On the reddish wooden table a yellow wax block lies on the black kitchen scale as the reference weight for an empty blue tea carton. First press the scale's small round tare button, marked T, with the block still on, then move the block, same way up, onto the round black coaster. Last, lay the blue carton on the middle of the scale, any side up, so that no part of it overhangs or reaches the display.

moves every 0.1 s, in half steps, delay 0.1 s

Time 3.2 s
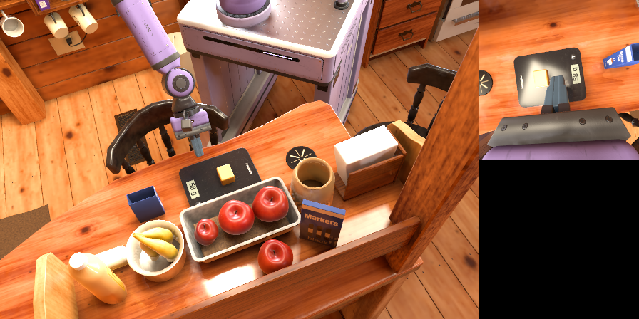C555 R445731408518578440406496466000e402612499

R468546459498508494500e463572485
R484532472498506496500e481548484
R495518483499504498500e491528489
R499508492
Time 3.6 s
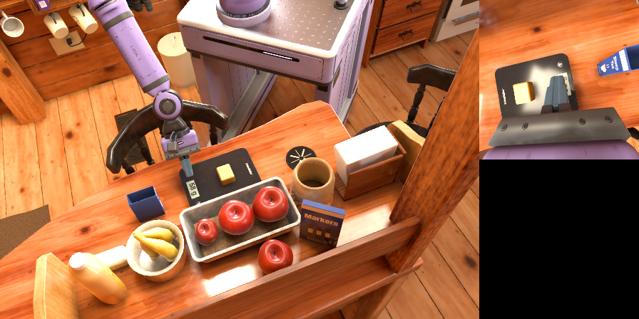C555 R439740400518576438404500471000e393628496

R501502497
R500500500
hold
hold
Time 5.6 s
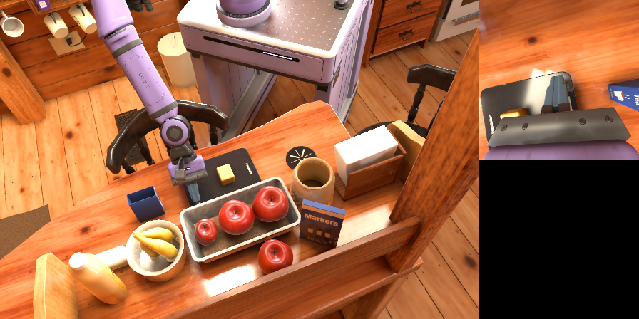C555 R443752386518576438404500472000e398640483

R501518497
R502510499
R501504502
R501504502
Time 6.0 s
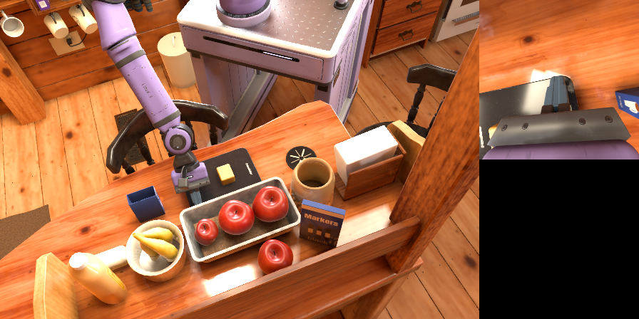C555 R444757385518576438404500472000e398645481

hold
hold
R504484505500500500540
R508464514499498498540
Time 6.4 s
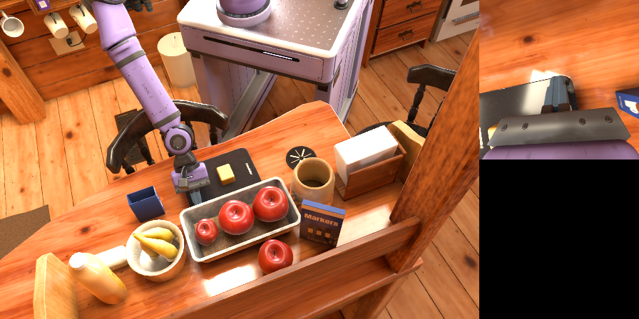C555 R444756385518576438404500472000e398645481

R519448531499496498540
R530444552500494500538
R541452568498494501500
R544466579498494501500
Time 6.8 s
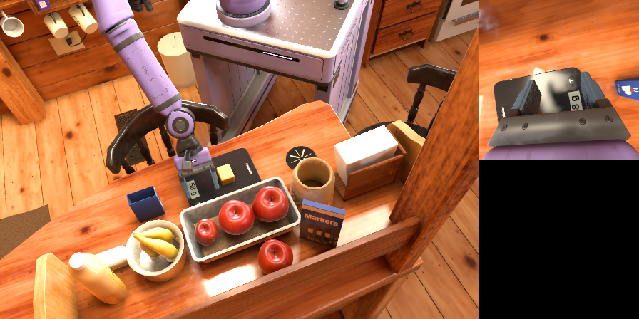C555 R448746393520576438405500468070e397637486

R544484579
R543494573499496498500e464520534
R534498557499496498500e463532530
R523500540500496500500e475524519
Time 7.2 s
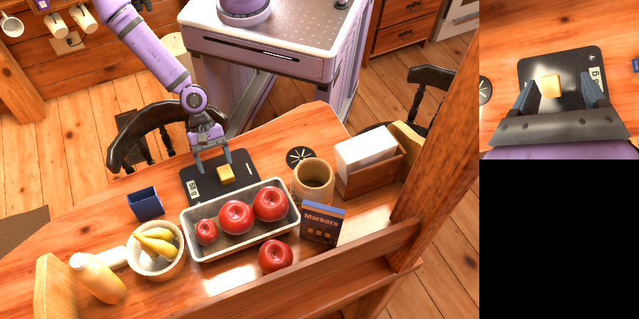C555 R457743409523575438406500466070e390636494

R517500525
R511500515
R503498507
R502498506
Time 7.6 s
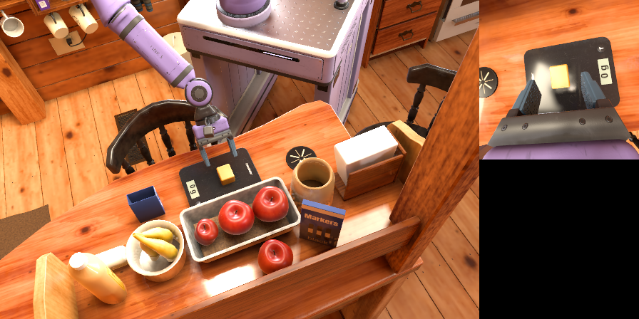C555 R460743414523575438407500464070e387640497

hold
hold
hold
R506508493
R509520485
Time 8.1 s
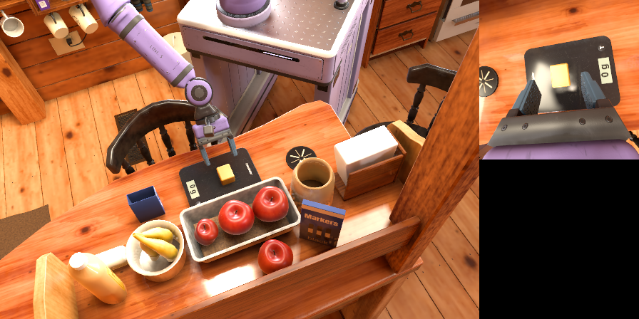C555 R460743415523575438407500464070e386640497

R511532480500502500500
R512540476500504500500
R512540478
R508530484
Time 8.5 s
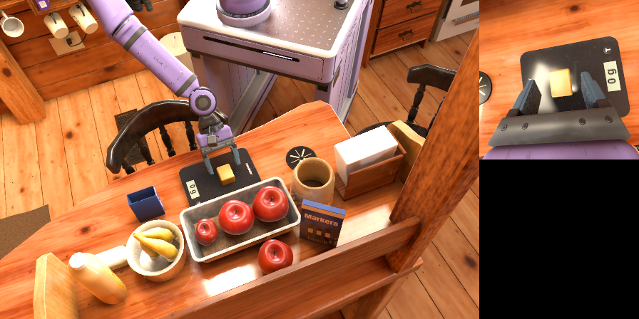C555 R462749411523575438406500465070e387647492

R507518491
R503508497
R502504499
R502502499
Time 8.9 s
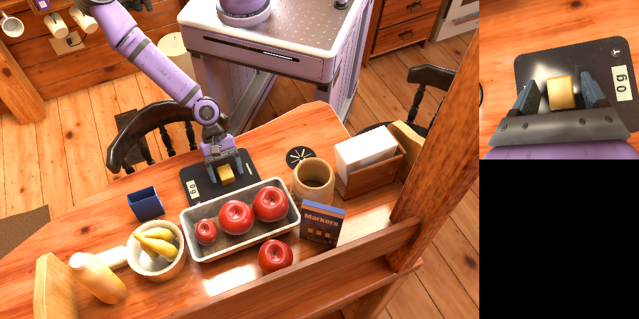C555 R463755407523575438406500466070e388653489

hold
hold
R501498502500500500466
hold
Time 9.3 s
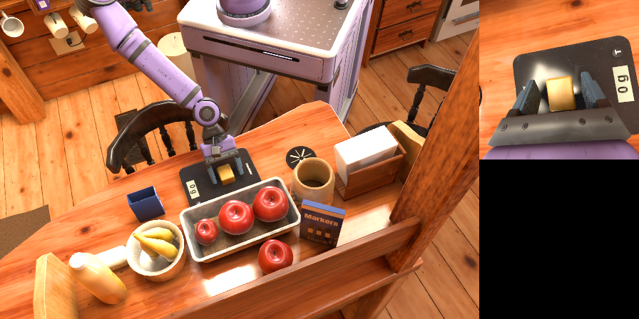C555 R464756407523575438406500466070e388653489

hold
hold
hold
R503498501500500500496
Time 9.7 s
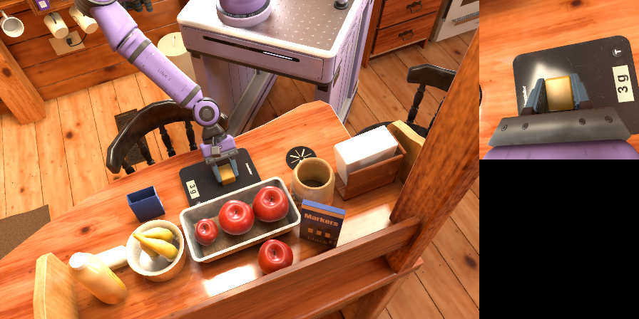C555 R463756407523575438406500466039e388653489

hold
hold
R503482503
R508466503500498500500
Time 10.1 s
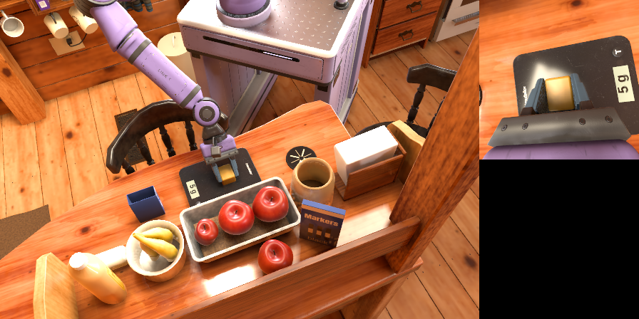C555 R464756407523575438406500466040e388653489

R523456508500496500500
R544454512500494500500
R570470519498494501500
R591488525500494500500e526514463
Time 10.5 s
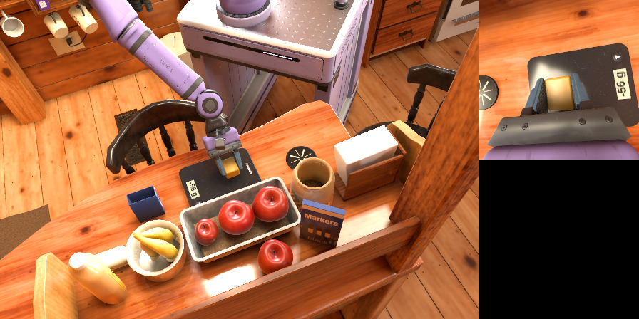C555 R469747409524575439407500463040e391645488

R601496530500494500500
R606498532500494500500
R608498531500494500500
R605498530500494500500e552526444
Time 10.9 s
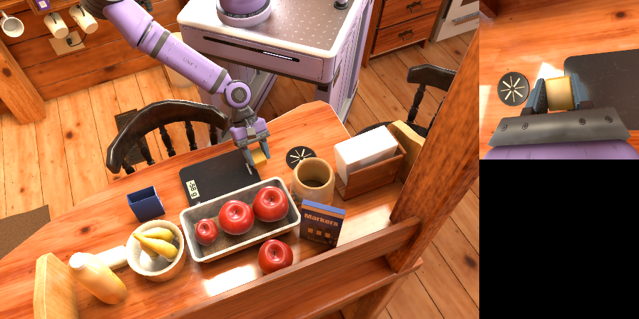C555 R487746414527575440409500460040e398648479

R603506529500494500500e553534446
R596514528500494500500e556538447
R575522523
R550526516500498500500
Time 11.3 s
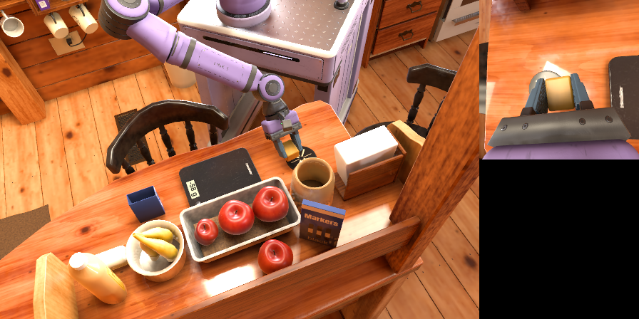C555 R512748421530575441411500455040e411655467

R528522510
R513514505
R508506503
hold
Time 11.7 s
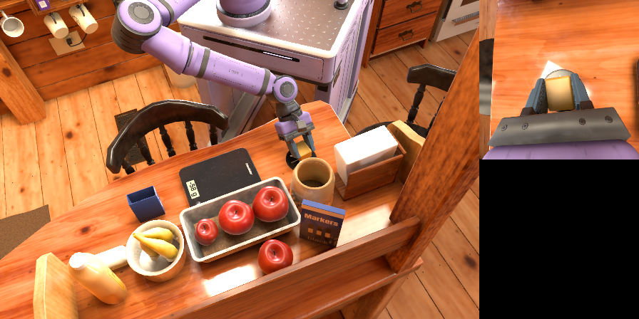C555 R519753423530575441411500454040e416661462

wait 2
R501498502
R501500502
R501508502
R501518502
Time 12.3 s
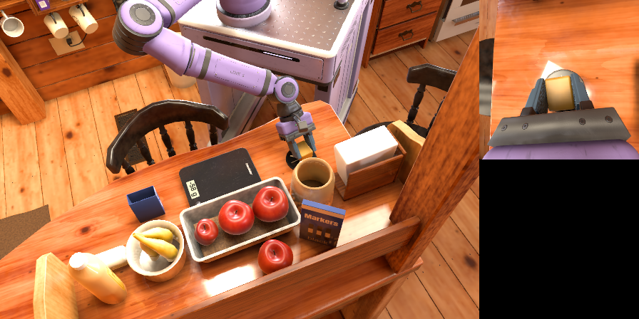C555 R520753423530575441411500454040e416662461

R501520502
R498518501
R500512500e496520500
R501508502
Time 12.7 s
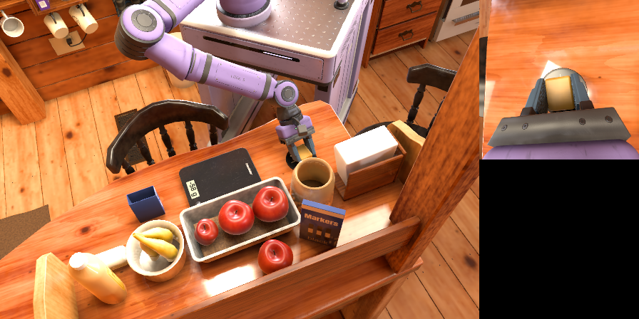C555 R520758423530575441411500454040e416666461

hold
R501502502
hold
hold
R501498502
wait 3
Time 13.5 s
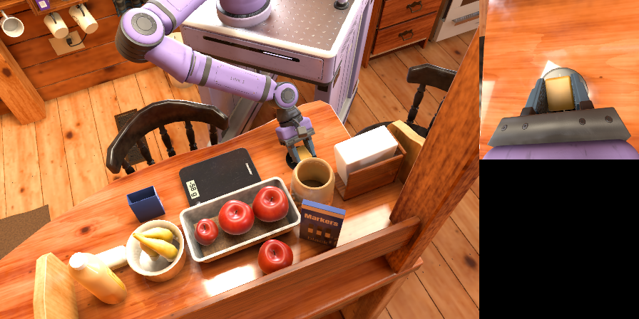C555 R520759423530575441411500454040e416668461

R501498502500500500522
hold
hold
hold
hold
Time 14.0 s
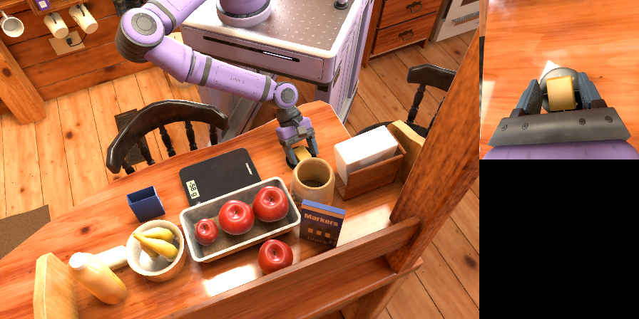C555 R520759423530575441411500454062e416668461

hold
R498480505498508501500
R492460508498518501500
R483448505498524501500
R470446500498528501500e489470511
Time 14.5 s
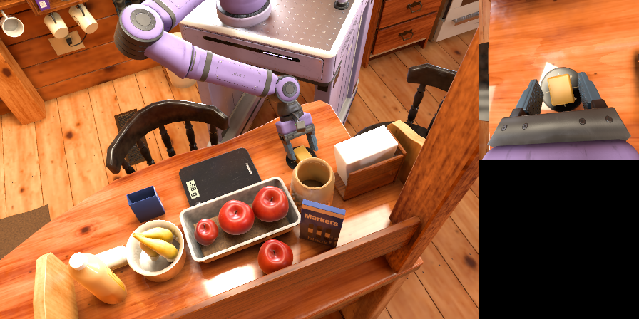C555 R519755424526575439408500460062e416665461

R451450486498532501500e478472520
R433460474500536500500e471472525
R424464469500536500500e470472527
R422464467498536501500e470472527
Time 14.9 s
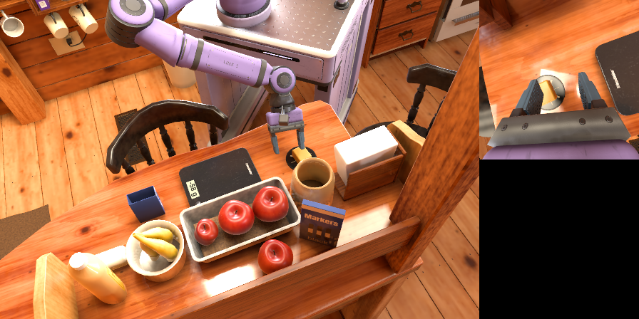C555 R506744420508575434401500487062e412658465

R422466467499536503500e474474526
R422466469499536503500e478476524
R423468471498536501500e479478524
R421472470498538501500e481482521
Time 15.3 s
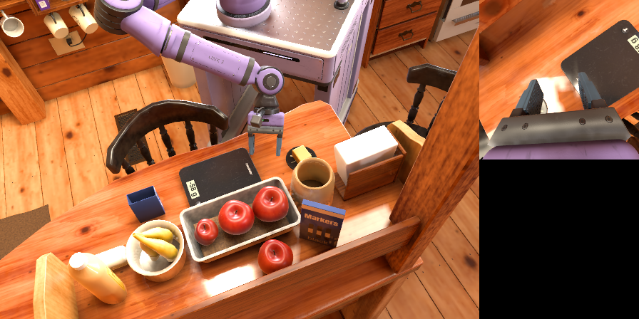C555 R489736413490574434401499514062e406653471

R421474470498538501500e484484519
R421476470498536501500e484488519
R419480471499536503500e483492518
R414482470499536503500e485494517
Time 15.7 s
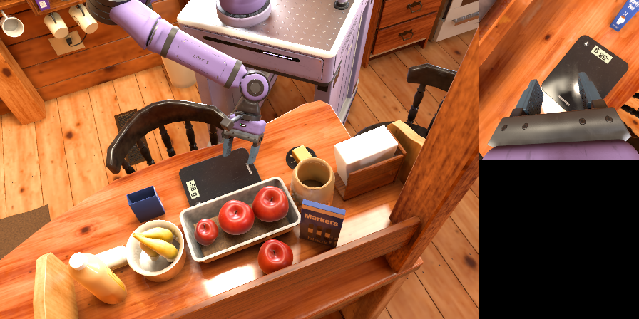C555 R471731406471573438409499541062e401649476

R414484470496536502500e486496514
R412486471496538502500e488498512
R412490471499536503500e489502511
R412492471498536501500e490506508
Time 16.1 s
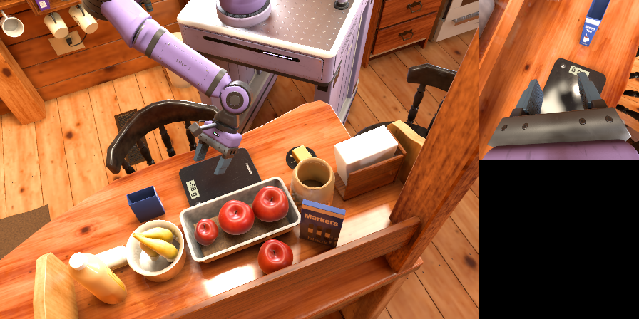C555 R451729399454572448424499565062e398648480

R411494472498536501500e492508506
R416496474498536501500e494512502
R418496473498536501500e497514499
R418496475499534503500e498514496
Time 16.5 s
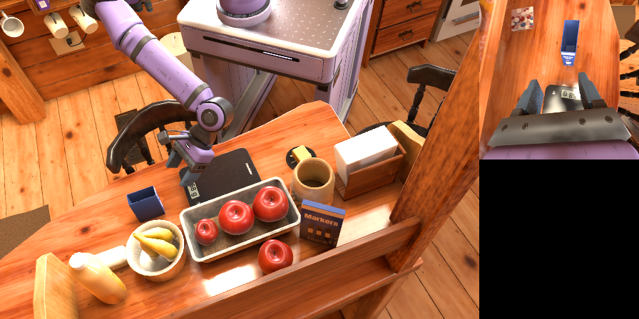C555 R434728393443572460442500582062e396650481

R431496479499530503500e500512496
R448496485498522501500e502510495
R470496491500514500500e501506497
R483496496500508500500e501506497
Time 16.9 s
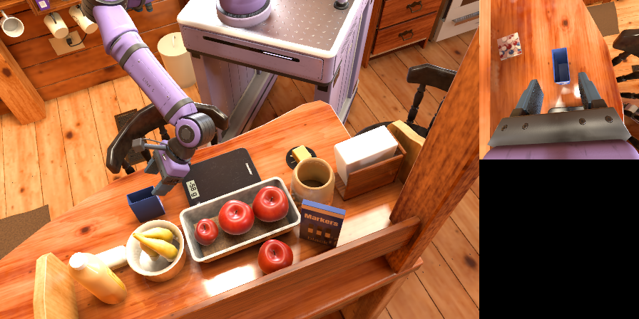C555 R418728388435571474463500593062e396652481

R493496499
R496496500498502501500
hold
hold
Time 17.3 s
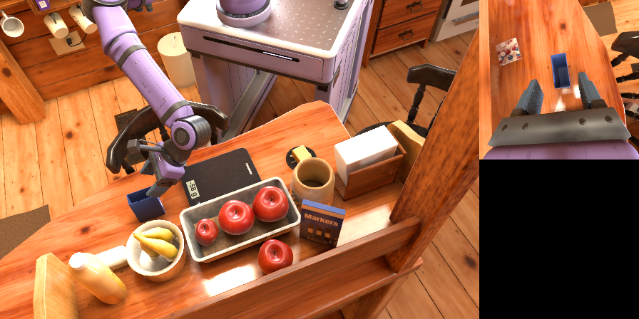C555 R416727387434571476466500594062e396653480

hold
R496512500
R488530498
R481550495e496536495
R474560494e493546494
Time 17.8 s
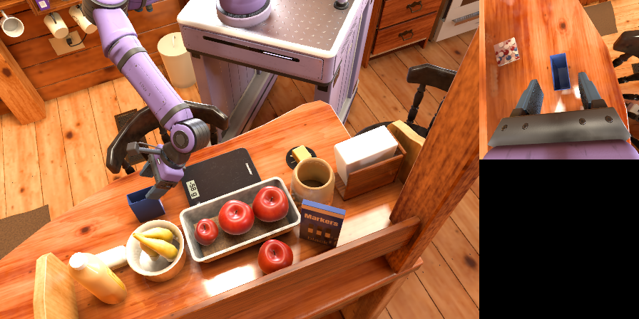C555 R414731387434571476466500594062e396654480

R472554494e496540495
R476542495e498532496
R483526496
R490514498
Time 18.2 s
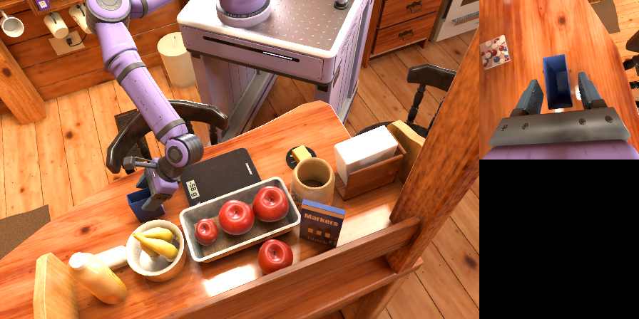C555 R408743385434571476466500594062e394663479

R495504498
R498502501
R501500502
hold
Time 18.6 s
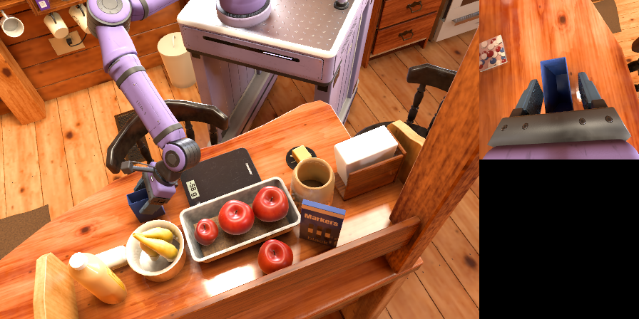C555 R407745384434571476466500594062e394664479

R503496501501500502469
hold
R501498502500500500500
hold
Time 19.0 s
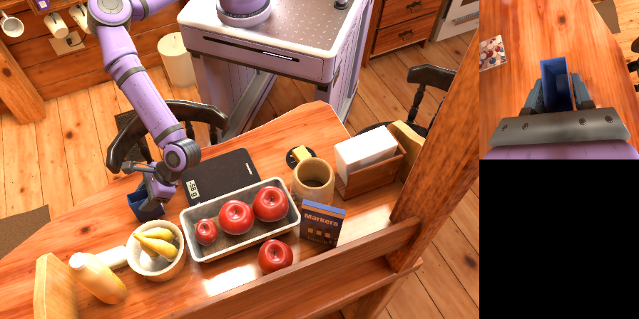C555 R407745384433571476466500594033e395664479

hold
R503498501500500500496
hold
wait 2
R503482501500496500500
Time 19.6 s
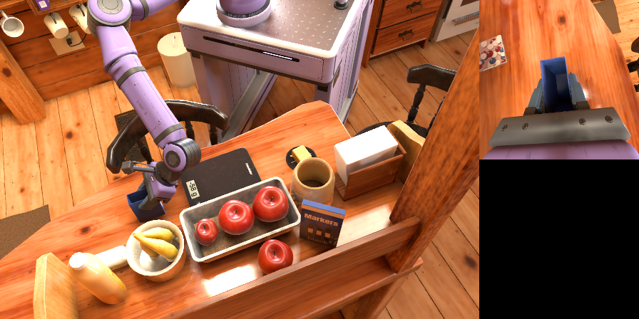C555 R407745384433571476466500594033e395664479

R505464502500490500500e492480512
R518444508500482500500e487464521
R534440514500476500500e487454525
R560450525500474500500e491456521
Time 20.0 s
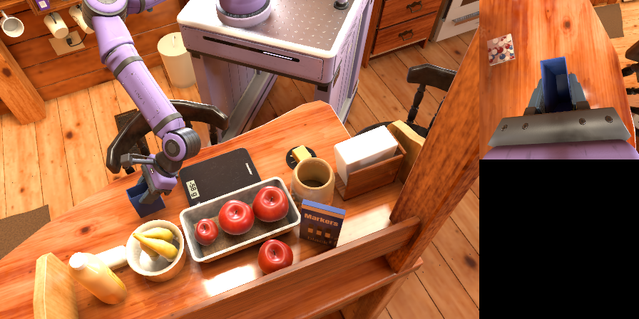C555 R410737385436571469456500590033e393659482

R581472538500472500500e495466515
R596486543500470500500e500476506
R601496545502472499500e504484500
R602498547502472499500e508488494
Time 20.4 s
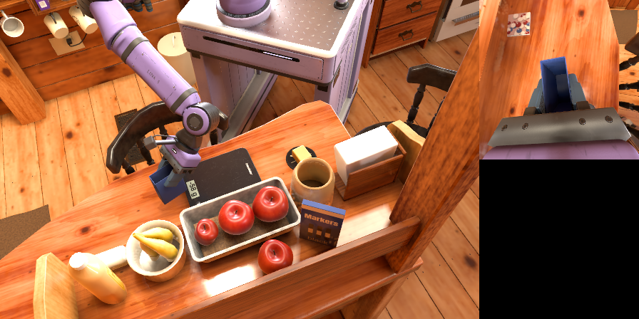C555 R428731393444571456438500578033e392651485

R602500547500472500500e511492491
R602502547500472500500e515496485
R596504543500476500500e518500482
R577510535500482500500e519506479
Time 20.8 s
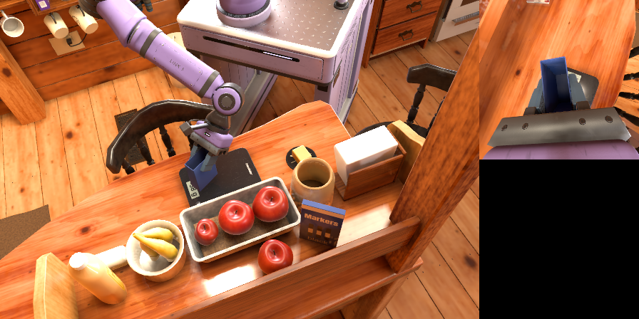C555 R449732404455571446423499564033e394649483

R557514528500490500500e517512478
R533512517
R519508509
R509504507
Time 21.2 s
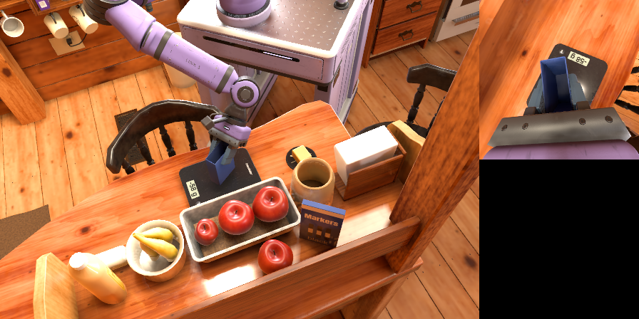C555 R460735408458571443419500559033e398651479

R506500504
hold
hold
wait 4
R498500501
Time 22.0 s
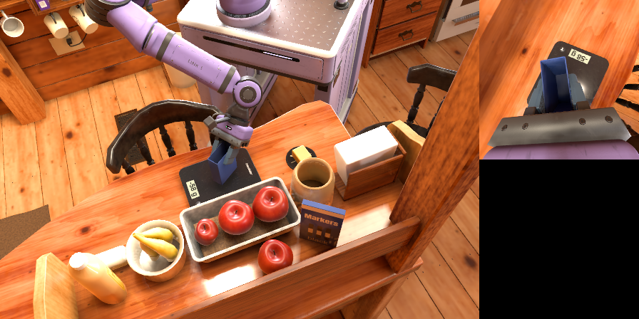C555 R461735409458571443419500559033e399651478

hold
R501498502
hold
hold
R503508501
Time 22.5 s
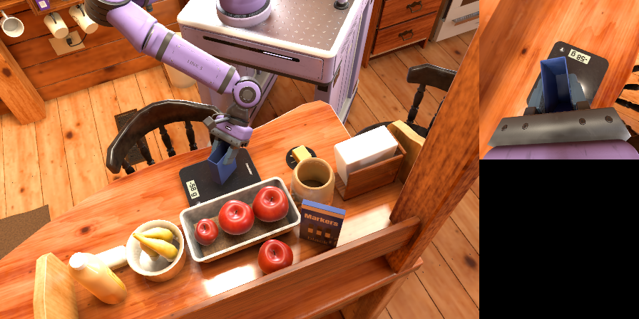C555 R461735409458571443419500559033e399651478

R503518501
R501520502
R501516502e497518497
R503512501
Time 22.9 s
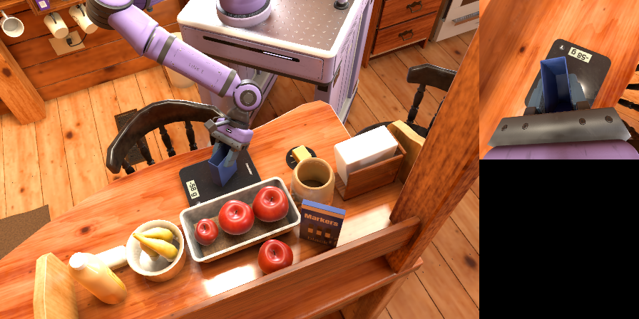C555 R461739409458571443419499559033e399653477

R503508501
R501504502
hold
R501502502
